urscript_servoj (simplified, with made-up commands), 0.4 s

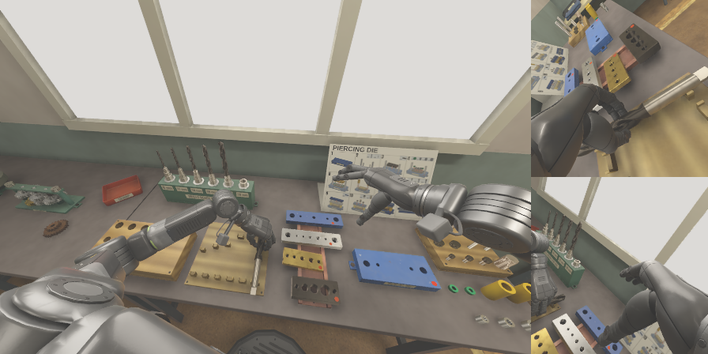R joints 85 57 -80 128 -116 36 -138, 419 -52 303, 18 45 -88, 66 60 44, 96, tips 15 -12 123, 21 106 124, 4 106 125, -13 107 122, -28 104 102. L joints 21 46 -35 112 72 -69 -38, 360 164 30, 0 0 -100, -25 97 0, 20, tips 15 -29 124, 24 -64 126, 7 -64 125, -10 -40 64, -21 -39 57. Torso joints 374. Base. Head 21 41. Camera 71 31 626, 70 28 -66, 36 -93 0
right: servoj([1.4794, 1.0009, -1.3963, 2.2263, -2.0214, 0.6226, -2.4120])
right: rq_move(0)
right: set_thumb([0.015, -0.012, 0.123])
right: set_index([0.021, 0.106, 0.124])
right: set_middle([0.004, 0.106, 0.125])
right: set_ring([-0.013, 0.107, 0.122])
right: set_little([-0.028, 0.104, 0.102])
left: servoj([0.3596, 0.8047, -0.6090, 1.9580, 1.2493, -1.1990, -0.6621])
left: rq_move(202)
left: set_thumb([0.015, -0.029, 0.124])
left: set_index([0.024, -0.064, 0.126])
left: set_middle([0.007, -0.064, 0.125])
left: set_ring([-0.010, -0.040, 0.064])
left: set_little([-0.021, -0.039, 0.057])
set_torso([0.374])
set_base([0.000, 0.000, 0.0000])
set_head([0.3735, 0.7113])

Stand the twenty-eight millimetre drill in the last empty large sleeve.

right: servoj([1.4794, 1.0014, -1.3962, 2.2272, -2.0220, 0.6228, -2.4115])
left: servoj([0.3729, 0.8121, -0.6028, 1.9779, 1.2555, -1.2144, -0.6438])
left: rq_move(241)
left: set_thumb([0.019, -0.061, 0.111])
left: set_index([0.021, -0.046, 0.119])
left: set_middle([0.006, -0.050, 0.119])
left: set_ring([-0.010, -0.040, 0.060])
left: set_little([-0.021, -0.040, 0.054])
set_base([0.000, 0.000, -0.0001])
set_head([0.3752, 0.7110])
